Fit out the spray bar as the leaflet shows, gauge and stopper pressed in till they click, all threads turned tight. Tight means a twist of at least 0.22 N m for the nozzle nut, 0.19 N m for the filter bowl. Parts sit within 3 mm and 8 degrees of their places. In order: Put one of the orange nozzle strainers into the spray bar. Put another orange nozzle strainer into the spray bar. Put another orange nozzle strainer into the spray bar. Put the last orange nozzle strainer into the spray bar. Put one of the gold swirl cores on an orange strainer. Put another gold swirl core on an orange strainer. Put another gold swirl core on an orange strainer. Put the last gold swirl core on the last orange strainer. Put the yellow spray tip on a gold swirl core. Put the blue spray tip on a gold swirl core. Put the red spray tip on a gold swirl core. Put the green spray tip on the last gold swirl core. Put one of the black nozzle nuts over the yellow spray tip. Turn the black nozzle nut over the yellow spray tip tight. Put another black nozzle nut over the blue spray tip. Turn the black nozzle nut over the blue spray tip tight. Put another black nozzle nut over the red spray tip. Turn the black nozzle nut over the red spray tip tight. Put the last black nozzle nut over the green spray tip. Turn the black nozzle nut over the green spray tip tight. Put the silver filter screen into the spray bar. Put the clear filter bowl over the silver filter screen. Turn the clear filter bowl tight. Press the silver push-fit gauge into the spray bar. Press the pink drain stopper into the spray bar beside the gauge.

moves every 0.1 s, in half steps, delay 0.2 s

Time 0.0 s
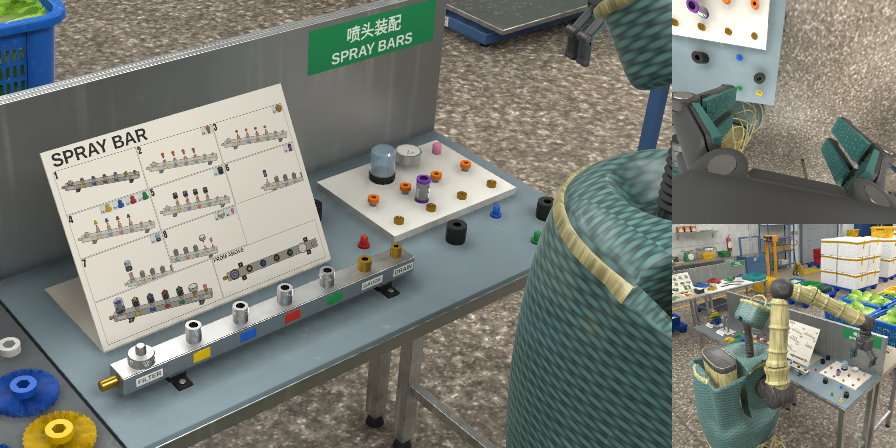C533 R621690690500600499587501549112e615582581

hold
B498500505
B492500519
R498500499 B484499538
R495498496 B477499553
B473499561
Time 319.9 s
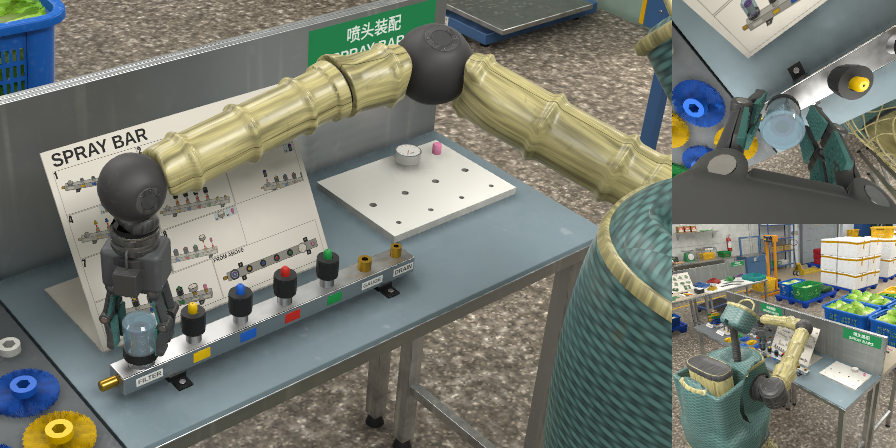C533 R443741555500600500600500490054e542667623

R500500500501396499500e496528507
R500502497500396500500e496528507
R500500500500394500500e498520506
R501500499500394500500e498520506
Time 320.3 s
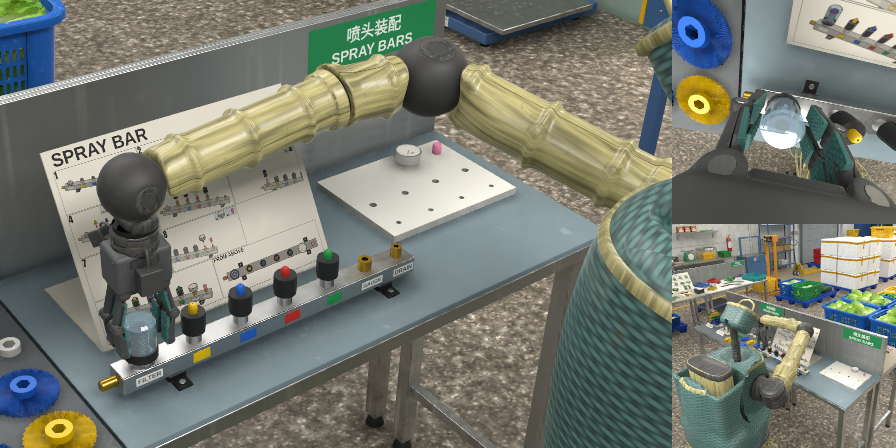C533 R443741555500600500578500562054e541673625

R501500499500396500500e496522504
R500500500503396500500e497520503
R500500500503396500500e497520503
R500500497500394500500
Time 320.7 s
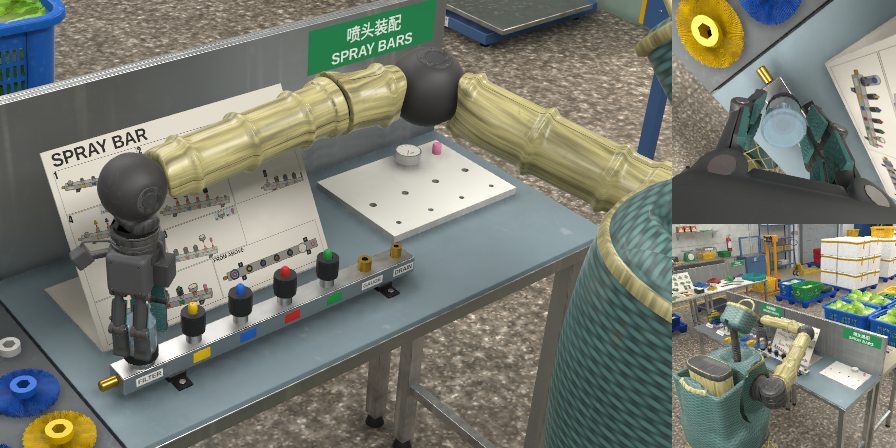C533 R444741555500600500512500599054e540677626

R500500500500394500500e497516503
R500498500501394499500e497522503
R500500500501396499500
R500502500500396500500e497516503
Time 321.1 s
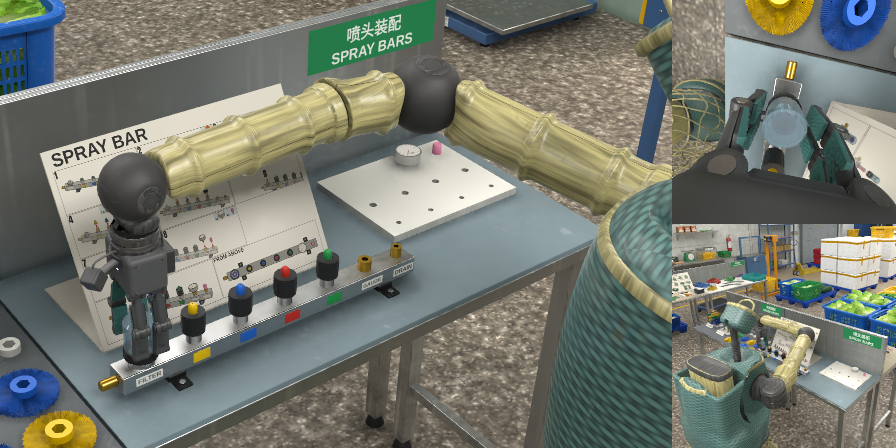C533 R443741555500600500438500578054e540681627

R500500500500396500500
R500500500500394500500e499514501
R501500499500394500500e499514501
R501500499500396500500e499514501
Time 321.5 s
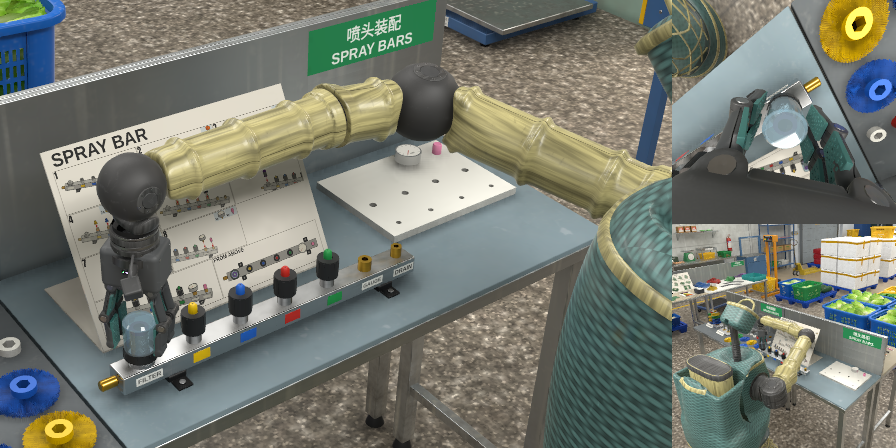C533 R443741555500600500401500512054e539684627

R500498500501396501500e499512501
R500498500503394500500e499510499
R500500500501394499500e499508499
R500500500500396500500e499510501
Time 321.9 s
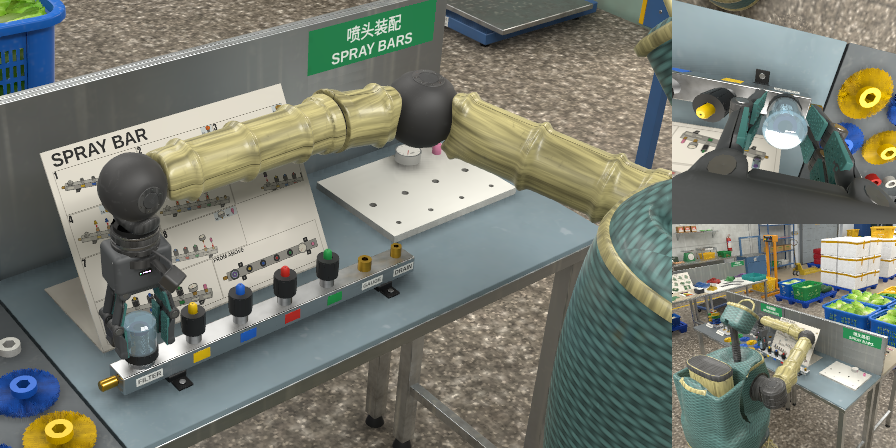C533 R443741555500600500421500438054e539687628

R500500500500396500500e499510501
R501502499500398500500e499512501
R501500499500422500500
R500500500500454500500
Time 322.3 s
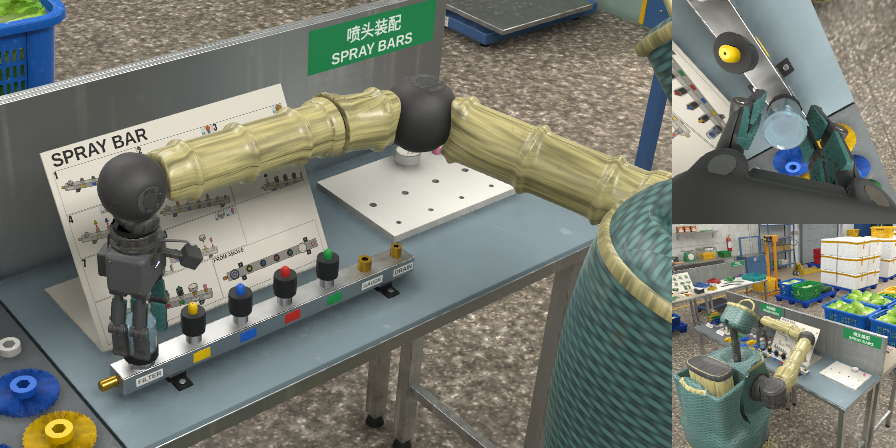C533 R443741555500600500487500401054e539689628

R500498500500480500500e499504499
hold
R500500500
R501500501500500500484
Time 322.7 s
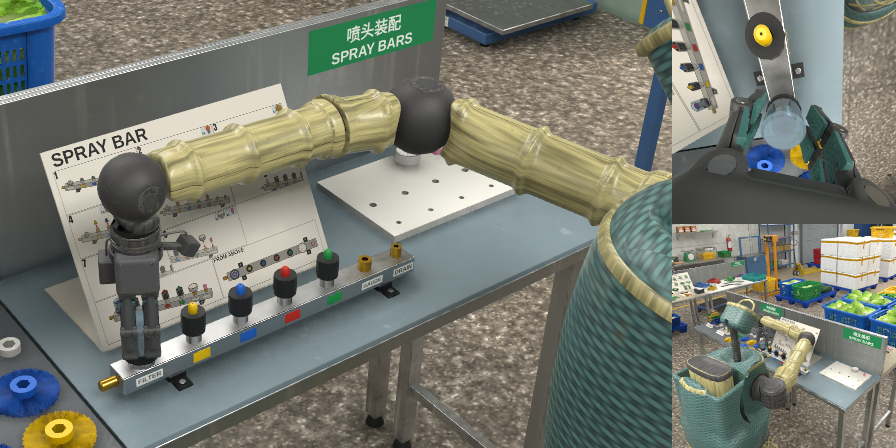C533 R443741555500600500518500402054e539690628

hold
R500500500
hold
R500500500500502500500
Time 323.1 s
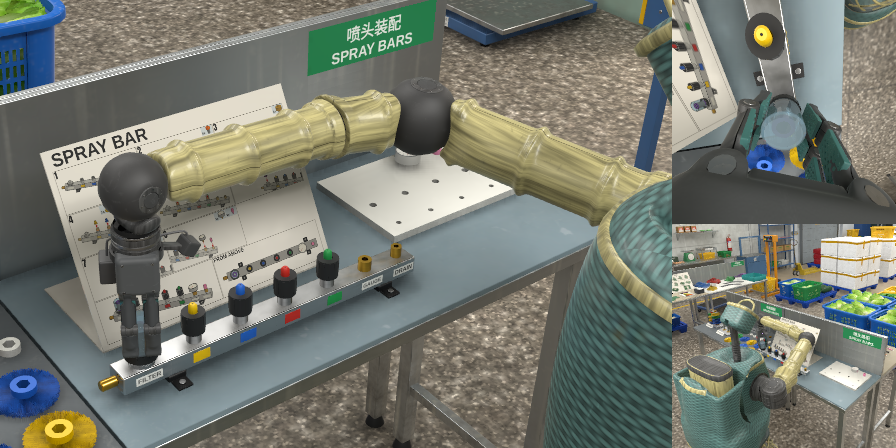C533 R444741555500600499518500402043e539691628

R500500500500522500492
R500500500500550500500e499494499
R500500500500576500500e504448493
R500500500500594500500e509412487
R499500501500604500500
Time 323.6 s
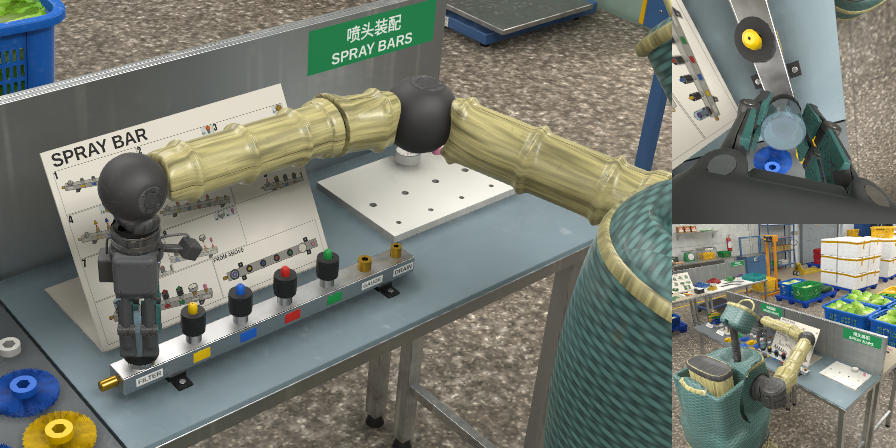C533 R444741555500600500500500400043e539690628

R499500501500606500500e504464493
R499500501500606500500e502478494
R500500503500606500500e502478494
R500498503500606500500e504478496
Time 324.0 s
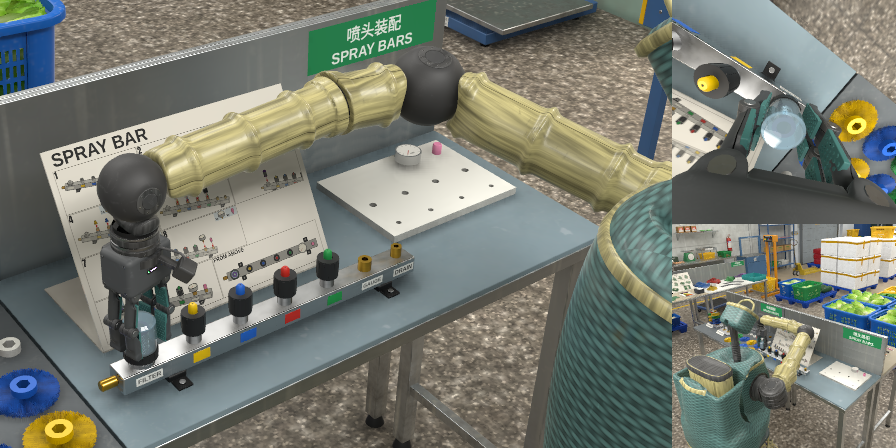C533 R443741555500600500434500425043e540677626

R500498503500604500500e504478496
R502498504501606501500
R502498504501606501500e504474493
R503498503501606501500
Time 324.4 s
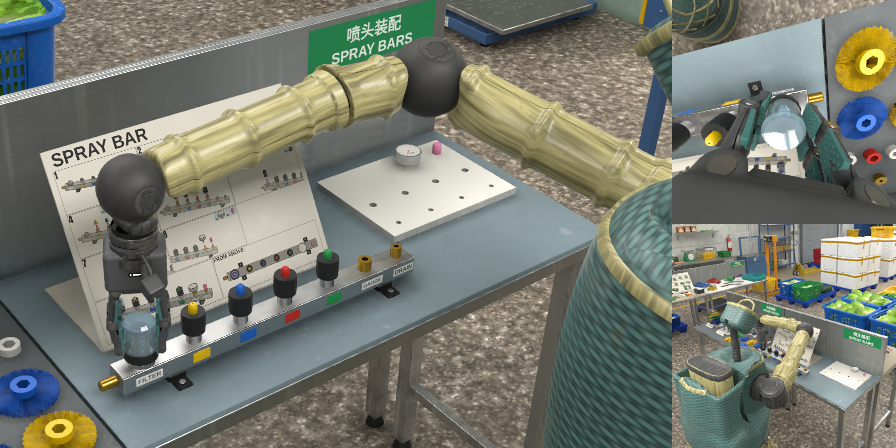C533 R443741555500600499400500493043e541672624

R503498503501606501500e506468490
R503498503501606501500
R503498503501606501500e506470490
R504498504500604500500
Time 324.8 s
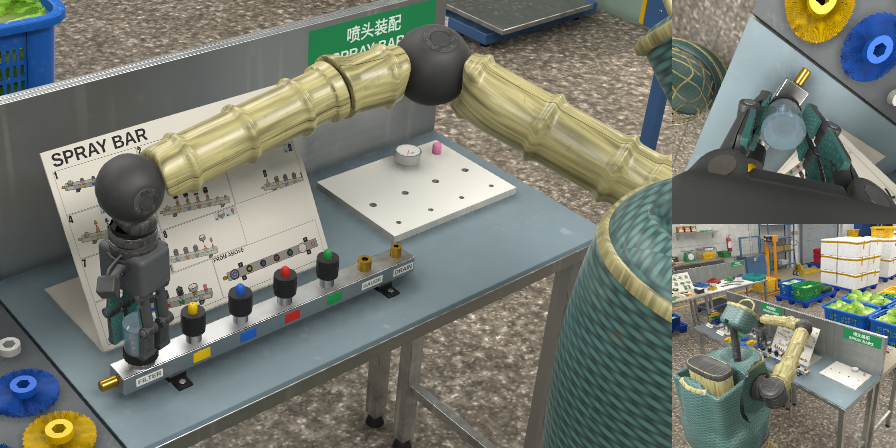C533 R443741555500600499425500566043e541666622

R506498502500600500500e505472488
R504498501500596500500e504482493
R504498501500598500500e502482491
R504498501500604500500e503472484
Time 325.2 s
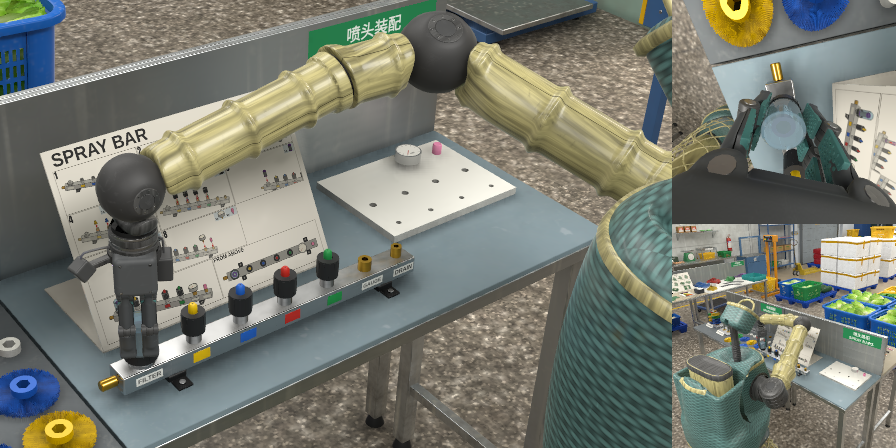C533 R443741555500600499492501600043e542660619

R504498501500610500504
R504498501500612500500e506462476
R504498498500610500500
R504498498500610500500e507462471
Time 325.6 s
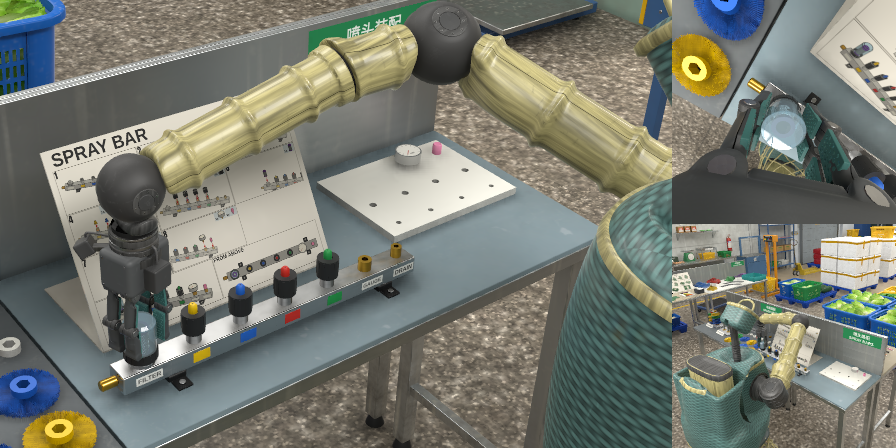C533 R443741555500600500563500578043e543655616

R504498498499610501500
R503498500499610501500e508460467
R503496500500586500500
R501496499501550501500
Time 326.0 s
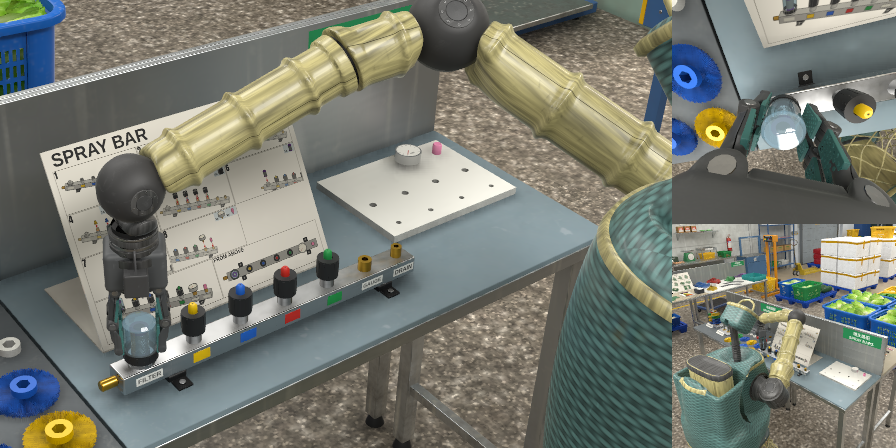C533 R443741555500600500600500507043e544647610

R501496499501522501500
hold
hold
R501496499500500500511
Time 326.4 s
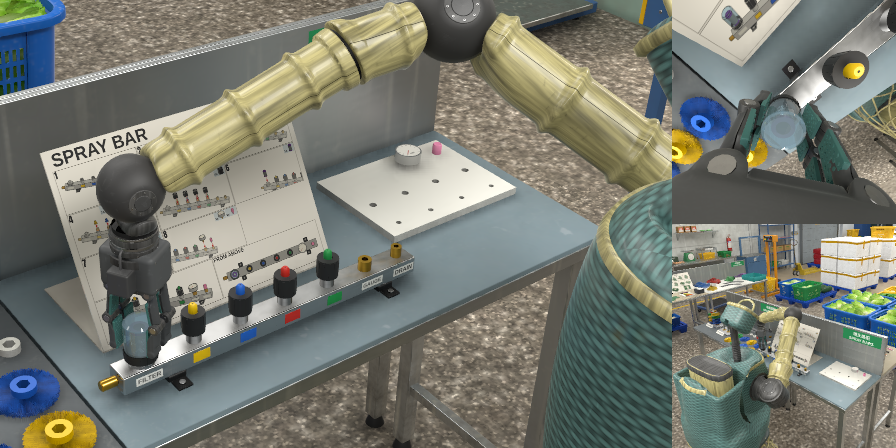C533 R443741555500600500593500464043e545642605

hold
hold
hold
R499502501501492501500e499508510
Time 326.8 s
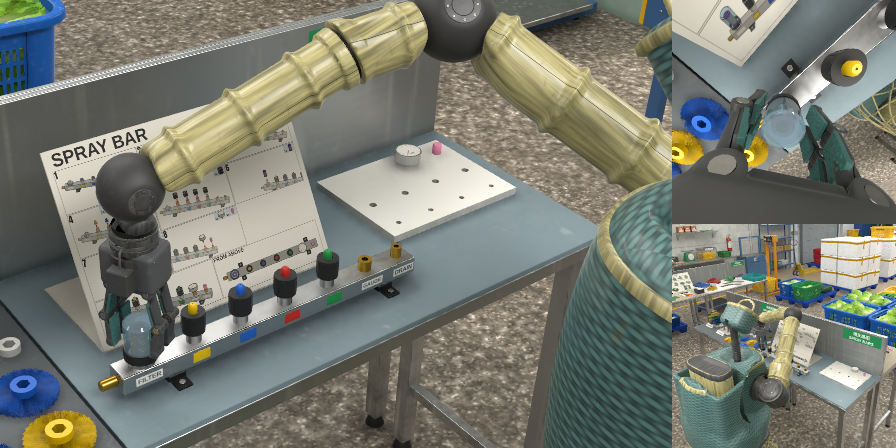C533 R443741555501600500593499463054e545642605

R500500500500468500500
R501500501500440500500
R500500500500416500500e498528530
R501500499500402500500
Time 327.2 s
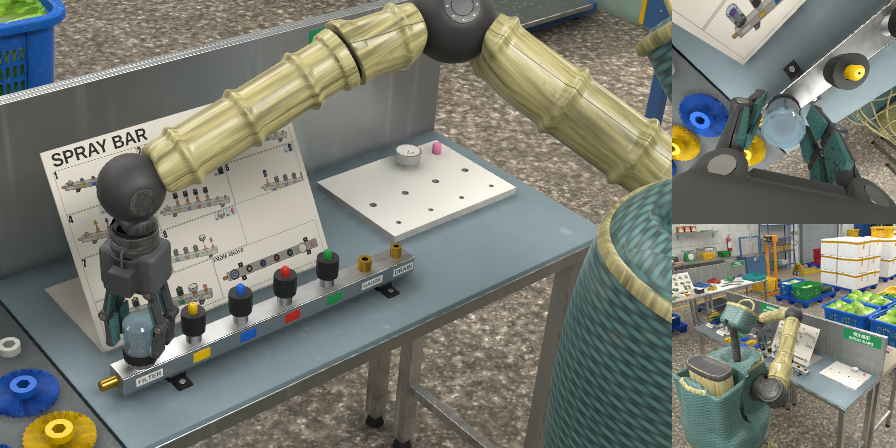C533 R443741555500600500596500473054e544644607

R500500500500396500500e494540534
R500500500500394500500
R500500500501394499500e493540526
R500500500501396499500
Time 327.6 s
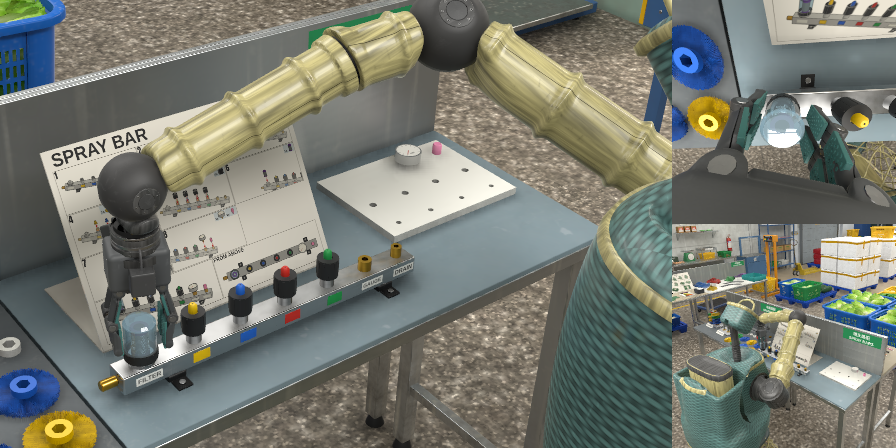C533 R443741555500600500591500541054e544650613

R500500500500396500500e494536522
R500500500500394500500e494538522
R501502499500394500500
R501500499501394499500e495532514
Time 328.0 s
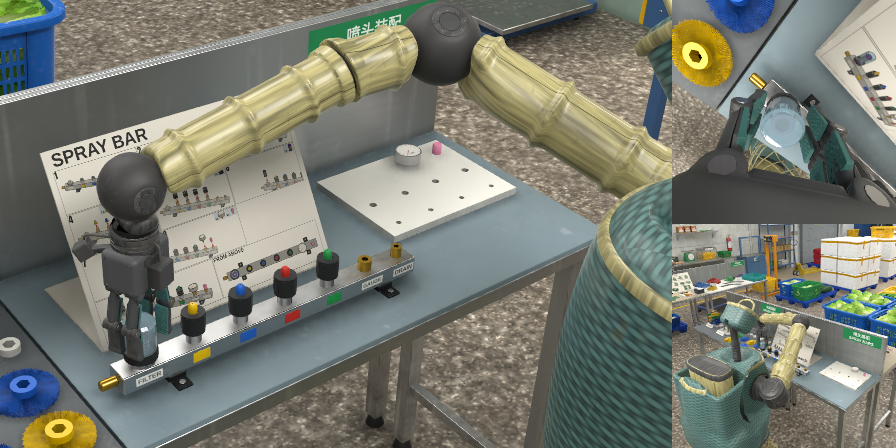C533 R443741555500600500536500593054e543658618

R500500497501394499500
R499500501500396500500e495534514
R500500500500396500500
R500500500500394500500e498528511
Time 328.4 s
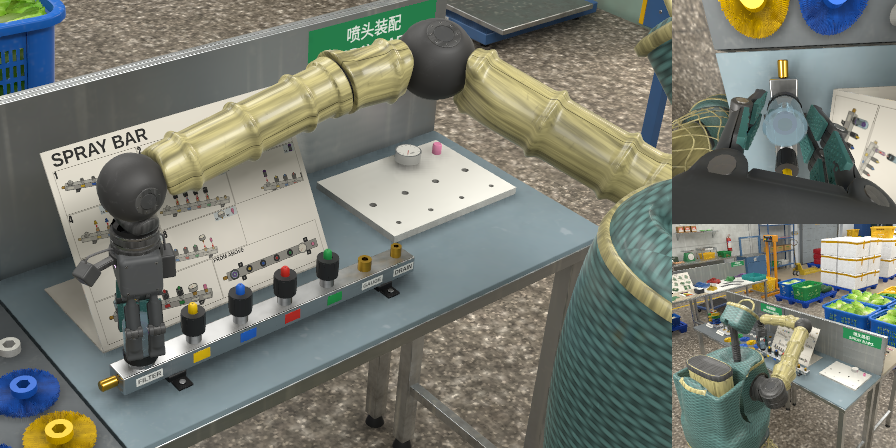C533 R444741555500600500459500591054e542665622

R501500499501394501500e496526510
R500500500500394500500e496528510
R500500500501394499500e498522506
R500500500501394499500e496524504
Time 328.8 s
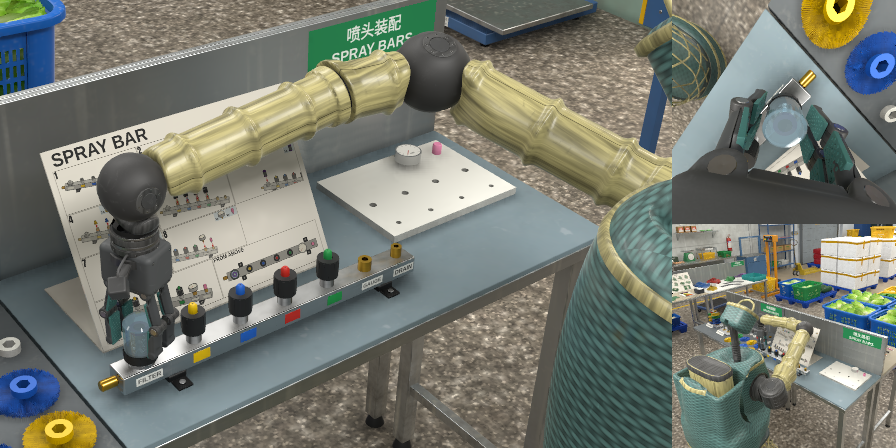C533 R443741555500600500406500535054e541671624

R501500499500396500500
R501500499500396500500e498522506
R500500500501394501500
R499500499500394500500e496524504
